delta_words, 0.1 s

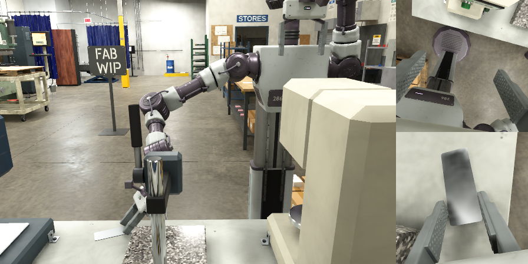R -250 578 865, -63 73 -26, -38 0 92, 44. L 298 21 904, 0 100 0, -100 0 0, 104. Camera 587, 0 28 96, 100 1 0

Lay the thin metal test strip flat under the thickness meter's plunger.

R right 5 up 20 ccw 3 close 12 L left 1 tipaway 0
